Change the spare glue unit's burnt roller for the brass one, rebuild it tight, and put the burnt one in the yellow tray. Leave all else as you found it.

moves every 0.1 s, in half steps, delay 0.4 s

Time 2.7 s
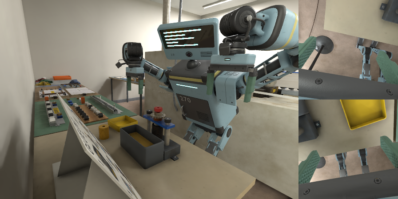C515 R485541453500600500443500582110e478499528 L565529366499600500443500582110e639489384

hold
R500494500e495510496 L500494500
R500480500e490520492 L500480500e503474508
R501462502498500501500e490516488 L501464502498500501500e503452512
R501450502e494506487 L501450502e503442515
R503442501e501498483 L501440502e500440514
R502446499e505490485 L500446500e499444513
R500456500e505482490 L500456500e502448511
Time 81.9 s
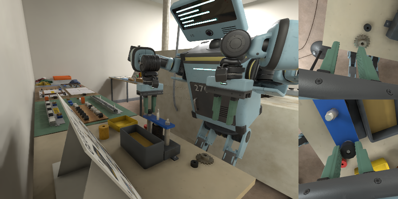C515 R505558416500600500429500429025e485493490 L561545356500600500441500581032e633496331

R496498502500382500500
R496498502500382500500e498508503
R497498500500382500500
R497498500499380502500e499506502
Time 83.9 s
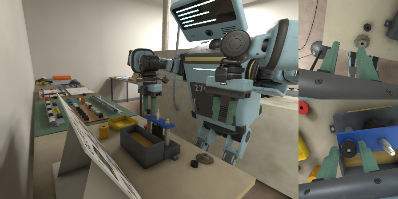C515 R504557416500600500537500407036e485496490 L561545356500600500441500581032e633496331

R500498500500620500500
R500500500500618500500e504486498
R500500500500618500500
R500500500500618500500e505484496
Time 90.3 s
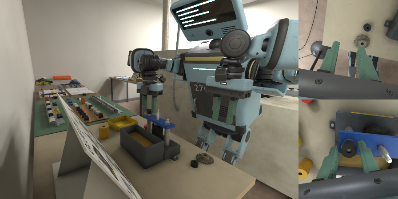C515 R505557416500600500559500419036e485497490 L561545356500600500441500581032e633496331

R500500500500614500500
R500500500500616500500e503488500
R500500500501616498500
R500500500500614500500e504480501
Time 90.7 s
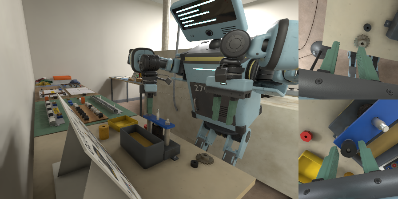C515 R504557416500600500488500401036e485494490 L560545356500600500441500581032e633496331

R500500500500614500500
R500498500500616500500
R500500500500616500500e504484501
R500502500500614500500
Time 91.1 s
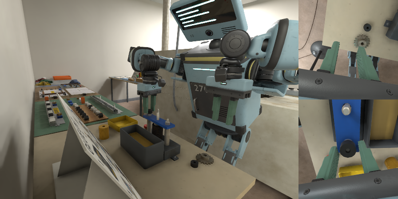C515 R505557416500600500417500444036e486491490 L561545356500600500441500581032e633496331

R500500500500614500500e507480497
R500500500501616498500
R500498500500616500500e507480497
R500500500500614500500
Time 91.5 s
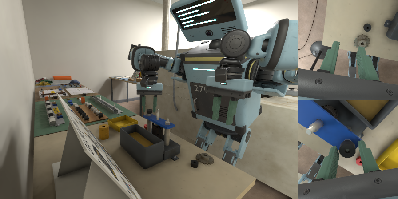C515 R504557416500600500404500526036e487488489 L561545356500600500441500581032e633496331

R500500500500612500480e508482496
R500500500500578500500
R500500500
R499502502500506500500
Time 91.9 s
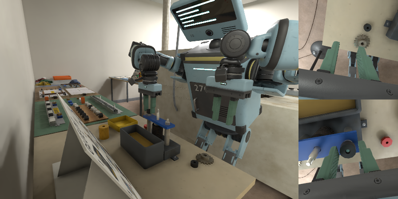C515 R505557416500600500466500594036e488484489 L561545356500600500441500581032e633496331

R499502502500498500500
R499502502500464500500
R499500502500420500500e494514501
R499500502500398500500
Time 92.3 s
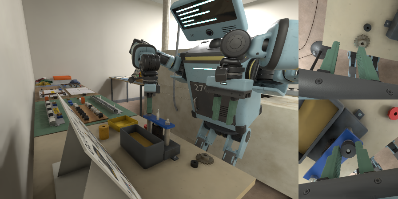C515 R505557416500600500500500600026e489482488 L561545356500600500441500581032e633496331

R500500503500392500500e494516501
R500500503500392500500
R500500503500392500500e495512504
R500500503500392500500
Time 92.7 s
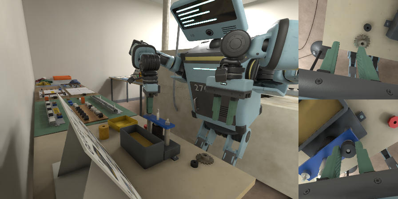C515 R505557416500600500464500593026e488485489 L561545356500600500441500581032e633496331

R499500502500392500500
R499500502500390500500e496512502
R498498503500390500500
R498498503500392500500
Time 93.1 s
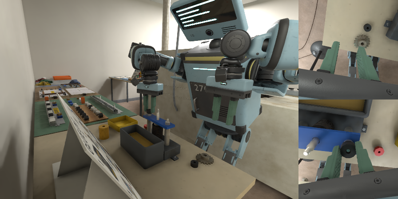C515 R505557416500600500408500540026e487488489 L561545356500600500441500581032e633496331

R498498503500392500500e496514502
R498498503500392500500
R498498503500392500500e497512500
R498498503500392500500
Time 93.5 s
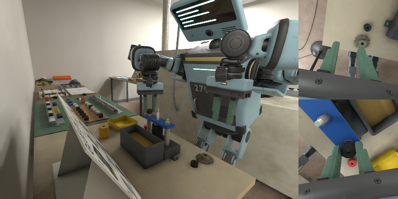C515 R505557416500600500408500462026e486492489 L561545355500600500441500581032e633496331

R496498502500392500500e498506503
R497498500500392500500
R497498500499396502500
R497500500500428500500
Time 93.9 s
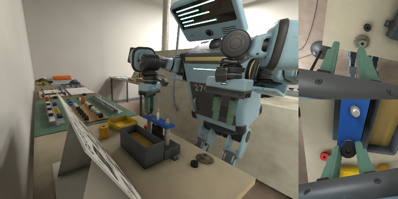C515 R505557416500600500462500407026e485494490 L561545356500600500441500581032e633496331

R497500500500470500500
hold
hold
R497482500 L480500518
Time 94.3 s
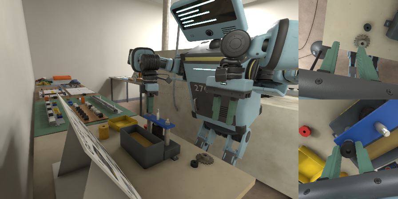C515 R505556416500600500537500407026e485497490 L561545356500600500441500581032e633496331

R495468506500510500500e501478508 L459502539
R485476541500550500500e493474544 L434504563
R474496580500594500500e483486581 L418506579
R468522603500614500500e480500602 L409510587
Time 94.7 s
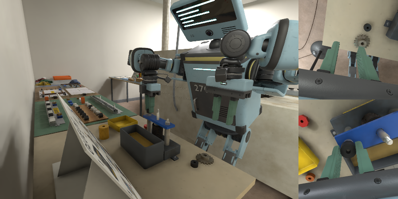C515 R505555416500600500543500410026e485496490 L559545357500600500441500581032e631496331

R467544607500618500500e485512605 L408512589
R468558603501618498500e492522600 L411516586502500501500
R468564598501618498500e497526599 L418522579
R471572598503618500500e502534596 L443544555
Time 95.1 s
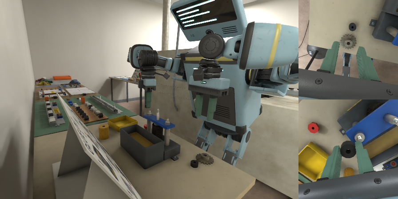C515 R500554430500600500487500401026e482493505 L543546372500600499441501581032e610493336

R471572595502618501500e509536590 L472560529
R473574589500616500500e515536585 L491554509
R475576586500616500500 L499540502
R478572568500618500500 L498518499
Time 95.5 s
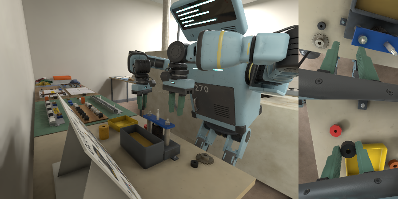C515 R493568452500600500415500447026e481499527 L526552388501600500441500581032e590495346

R484568550501616498500
R491552526501604498500e505520514
R497536508502586501500
R500518497502550501500
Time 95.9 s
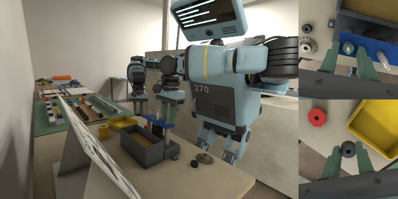C515 R488582469500600500402500521026e485507544 L525561390500600500441500581032e588499346

R501506498500518500500
R500502500
hold
R500502500500500500513 L500500500500500500479
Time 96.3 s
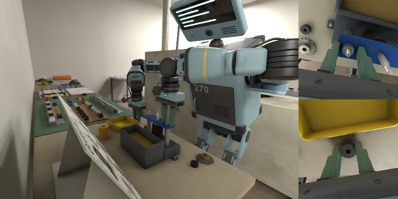C515 R487592473500600501440500580026e485511545 L525561390500600500441500581032e588499346

hold
hold
R500500500500498500500
R500494500 L500498500
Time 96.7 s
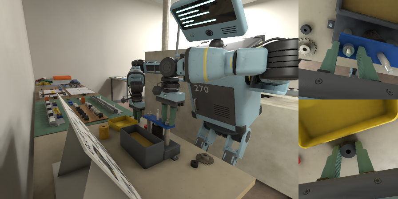C515 R487592473500600500442500581027e485511545 L525561390500600500441500581032e588499346

R500468500 L500486500500500500492
R501438496500500500493 L500470500
R509416477 L500452500
R517406453e489458465 L505444494e509468501
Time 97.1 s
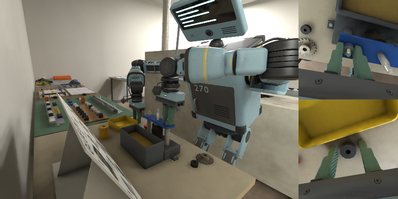C515 R487592473500600500441500581039e485511545 L525561390500600500441500581019e588499346

R523406428e481452434 L519456464e529474487
R527412408e480452412 L538484431e553492467
R534422396e482458398 L547526415
R534424391e491456390 L545560417
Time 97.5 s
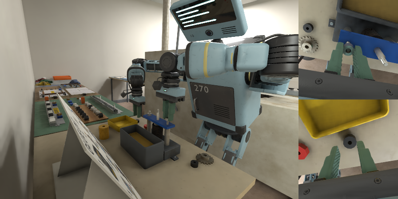C515 R488578470500600500441500581032e485505543 L525553390500600500441500581019e589495346

R535434390e500458384 L538588431
R535440387 L529598447498500499500
R536454383 L521610461
R536474385 L516614472
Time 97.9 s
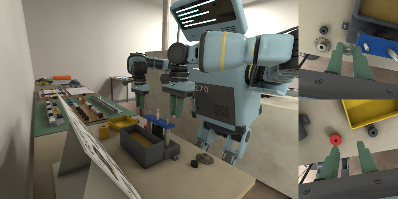C515 R495558447500600500441500581032e481495522 L534556373500600501441500581019e602497338

R527520416 L509602484
R514560453e508522451 L503584492
R503566485 L500558500
R500548497 L499536502
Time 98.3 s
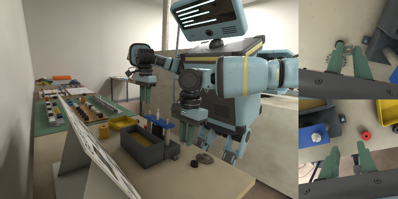C515 R502548425500600500441500581032e484489496 L539576365501600500441500581019e608509335

R500524500 L500518500
R502508501
hold
hold
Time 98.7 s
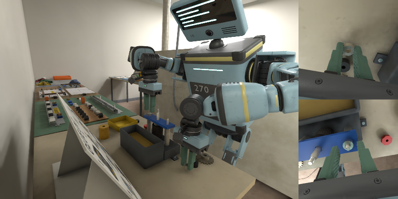C515 R504559416500600500441500581032e485494489 L539592364501600500441500581019e607516335

R498500499500500500479 L500500500500500500513
hold
R500500500
hold
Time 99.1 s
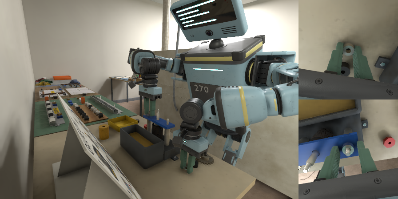C515 R505560416500600500441500581032e485495489 L539593363500600500441500581019e607516335

R500498500 L499498502
R500488500 L500488500e497486500
R500474500 L500470500500500500524
R500458500 L498438503
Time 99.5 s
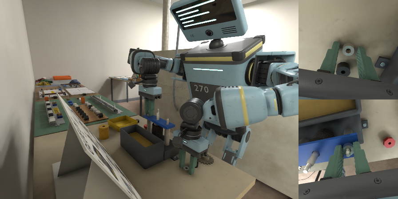C515 R505560416500600500441500581019e485495489 L539593363500600500441500581032e608516335

R499452509 L495412511500492500500
R490470545 L488394521500462500500
R481500585 L481390533503432500500
R474534604e479514601 L471396550503418500500e467442518
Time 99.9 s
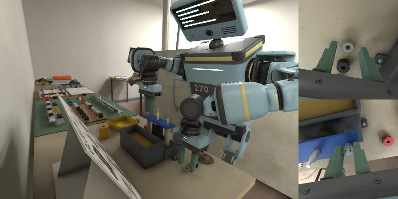C515 R505554416500600500441500581019e486493490 L539584364500600500440500580056e608512335

R474560604e482524603 L463404562501414498500
R476576601e488534598 L457418573501412498500
R478584595 L452432584503412500500
R480590589 L443448592503412500500
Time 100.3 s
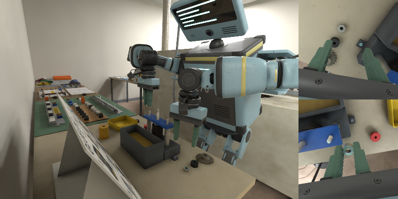C515 R501554431500600500441500581019e482492505 L535564370500600500413499549056e604501337

R482594583 L444472595504414498500
R486590564 L448506586503422500500
R489582542 L458542568500436500500
R496564519e500524510 L477568538500462500500
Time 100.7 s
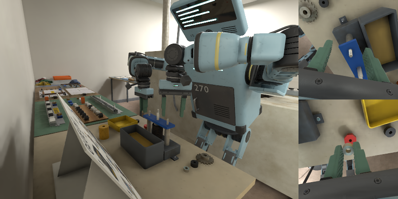C515 R496572452500600500441500581019e481501525 L525548388500600500401500486056e590491347

R499542504e500512497 L493574510e484530505
R500520497 L501560498502498501500e498524496
L501538498
L500522500
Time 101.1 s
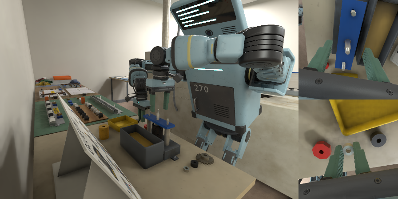C515 R494590462500600500441500581019e482510533 L516555402501600499417500444056e577493357

hold
hold
hold
R500498500500500500513 L501498498500500500477
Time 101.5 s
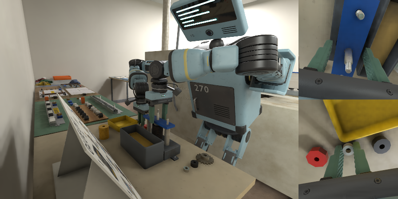C515 R494593462500600500441500581019e481511532 L516565402500600500418500443056e577497357

hold
L500500500
hold
R500494500 L500484500
R500480500 L500454500
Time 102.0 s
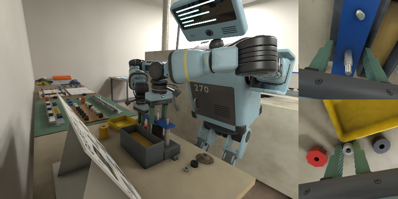C515 R494592462500600500441500581032e481510532 L516565402500600500418500443044e577497357

R505452489500500500510 L499416502
R512422469 L500390503
R518406444 L519402481
R526406423e494448426 L550444445
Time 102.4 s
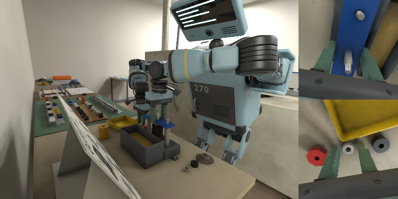C515 R494589461500600500441500581032e481510533 L516559402500600500418500443044e577495357

R531412409 L575478414e588488430
R534414401 L589490401e602494428
R536420400 L592494401500500500500e611502432
R535426397 L592498401e615508440
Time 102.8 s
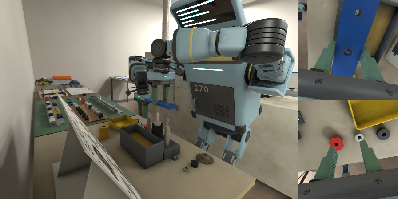C515 R498570448500600500441500581042e481501524 L523543395500600500418500443044e584487353

R536434393 L592500401
R538440389 L593504399
R536468395 L590504400
R530514411e535506411 L586508405498500499500
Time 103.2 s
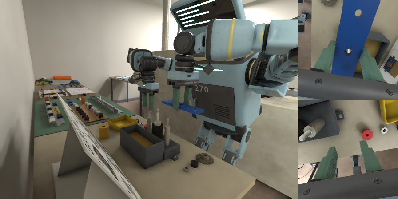C515 R506553426500600500441500581042e483491502 L542542373500600500418500443044e607487338

R519558440 L573508420e594518489
R507584473 L552506442
R499582494 L529502467
R498564503
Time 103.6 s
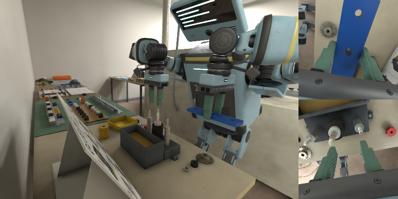C515 R512548406500600501441500581042e490489480 L559544355500600501418500443044e632493331

R499534502 L501496498
R500514503
hold
hold
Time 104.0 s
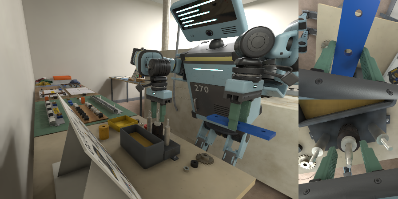C515 R513564403500600500441500581042e491497475 L567545346501600500418501443044e642495331

hold
R500500500500500500480
hold
hold
hold
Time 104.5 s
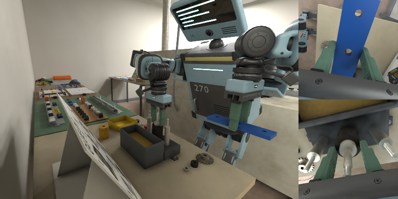C515 R513566403500600500441500581042e491498475 L567545346501600500418501443044e642495331

R500490500
R500474500500500500492
R500448500
R499420502e505456511
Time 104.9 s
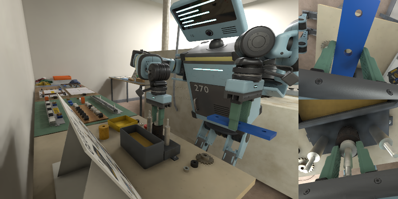C515 R513566403500600500441500581029e491498475 L567545346501600500418501443044e642495331

R499408502e509448509
R500410500
R511434523
R525464560
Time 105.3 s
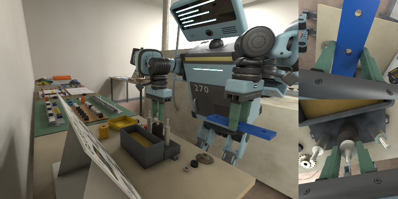C515 R513555403500600500441500581029e491493476 L567545346501600500418501443044e642495331

R532508585
R534556589e472512559
R529594576e475534541
R523614556e477546528
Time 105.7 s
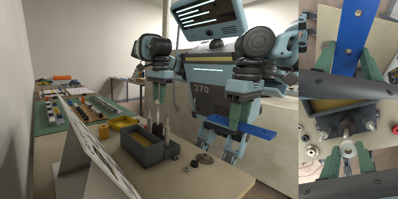C515 R516541409500600500441500581029e491485481 L567545346501600500418501443044e642495331

R517624542
R512626528
R507618517
R504606508
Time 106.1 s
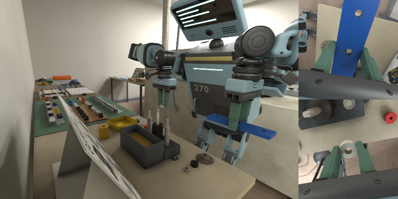C515 R522562426500600500441500581029e486491491 L567545346501600500418501443044e642495331

R502584504e501544488
R502558501e501528491
R500532500e501516496
hold
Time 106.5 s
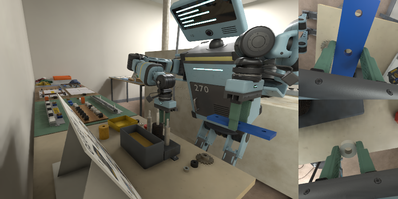C515 R524586429500600501441500581029e484506490 L567545346501600500418501443044e642495331

hold
hold
R500500500500500500513
hold
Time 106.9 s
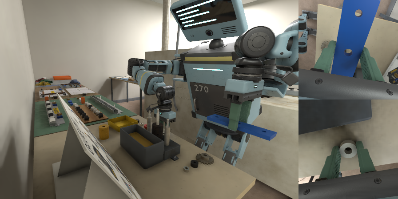C515 R524592429500600500441500581029e484510488 L567545346501600500418501443044e642495331

hold
hold
R500492500
R500480500
R494454491500500500518
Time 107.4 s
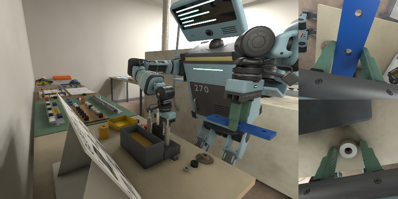C515 R524593429500600500441500581042e484510488 L567545346501600500418501443044e642495331

R489422475
R481398454e509444487
R477390439e515442476
R474390430e521446468
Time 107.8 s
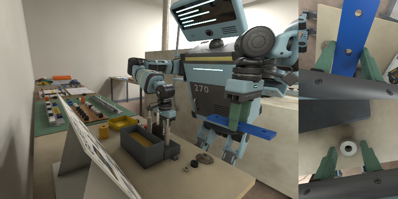C515 R523585428500600500441500581053e484507489 L567545346501600500418501443044e642495331

R471394427e524454463
R472418430
R476466441
R483518458
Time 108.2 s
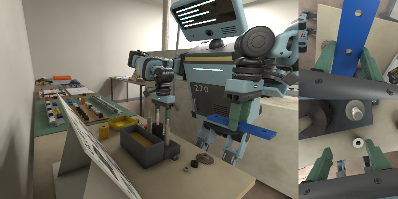C515 R519565416500600500441500581060e487496485 L567545346501600500418501443044e642495331

R491566481
R498580496
R502562501e498526496
R502534501
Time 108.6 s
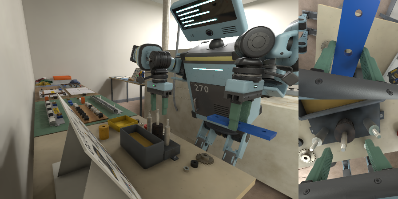C515 R514556404500600501441500581060e491493476 L567545346501600500418501443044e642495331

hold
R499504502
hold
hold
